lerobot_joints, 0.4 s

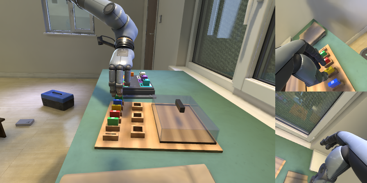R joints 104 48 -56 93 -102 99 -115, 505 21 1368, 0 0 -100, 100 0 0, 96, tips 17 -13 122, 29 106 124, 6 107 125, -18 107 121. L joints -6 72 -30 123 92 -44 -60, 356 220 873, 1 -9 -100, -16 98 -9, 15, tips 17 -31 124, 25 -63 125, 6 -63 124, -13 -40 66. Torso joints 774. Camera 476 -239 1054, -11 93 -36, 99 13 5
{"right_j1.pos": 103.9, "right_j2.pos": 48.3, "right_j3.pos": -56.3, "right_j4.pos": 93.3, "right_j5.pos": -102.5, "right_j6.pos": 99.4, "right_j7.pos": -115.2, "right_grip.pos": 100, "right_thumb_x.pos": 16.8, "right_thumb_y.pos": -12.7, "right_thumb_z.pos": 121.9, "right_index_x.pos": 29.1, "right_index_y.pos": 105.9, "right_index_z.pos": 123.5, "right_middle_x.pos": 5.6, "right_middle_y.pos": 107.0, "right_middle_z.pos": 124.6, "right_ring_x.pos": -18.0, "right_ring_y.pos": 106.8, "right_ring_z.pos": 121.1, "left_j1.pos": -5.8, "left_j2.pos": 71.7, "left_j3.pos": -30.4, "left_j4.pos": 123.3, "left_j5.pos": 91.5, "left_j6.pos": -44.3, "left_j7.pos": -60.4, "left_grip.pos": 16, "left_thumb_x.pos": 17.0, "left_thumb_y.pos": -31.0, "left_thumb_z.pos": 123.5, "left_index_x.pos": 24.9, "left_index_y.pos": -62.7, "left_index_z.pos": 124.7, "left_middle_x.pos": 5.6, "left_middle_y.pos": -62.9, "left_middle_z.pos": 124.3, "left_ring_x.pos": -13.1, "left_ring_y.pos": -40.1, "left_ring_z.pos": 66.3, "t1.pos": 774.2}

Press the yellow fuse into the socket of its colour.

{"right_j1.pos": 103.8, "right_j2.pos": 48.4, "right_j3.pos": -56.3, "right_j4.pos": 93.4, "right_j5.pos": -102.4, "right_j6.pos": 99.4, "right_j7.pos": -115.1, "right_grip.pos": 100, "right_thumb_x.pos": 16.8, "right_thumb_y.pos": -12.7, "right_thumb_z.pos": 121.9, "right_index_x.pos": 29.1, "right_index_y.pos": 105.9, "right_index_z.pos": 123.5, "right_middle_x.pos": 5.6, "right_middle_y.pos": 107.0, "right_middle_z.pos": 124.6, "right_ring_x.pos": -18.0, "right_ring_y.pos": 106.8, "right_ring_z.pos": 121.1, "left_j1.pos": -3.7, "left_j2.pos": 67.5, "left_j3.pos": -34.6, "left_j4.pos": 121.0, "left_j5.pos": 86.8, "left_j6.pos": -44.0, "left_j7.pos": -59.4, "left_grip.pos": 16, "left_thumb_x.pos": 17.1, "left_thumb_y.pos": -30.5, "left_thumb_z.pos": 123.8, "left_index_x.pos": 24.8, "left_index_y.pos": -62.9, "left_index_z.pos": 124.7, "left_middle_x.pos": 5.6, "left_middle_y.pos": -63.0, "left_middle_z.pos": 124.4, "left_ring_x.pos": -13.2, "left_ring_y.pos": -40.1, "left_ring_z.pos": 66.4, "t1.pos": 774.2}
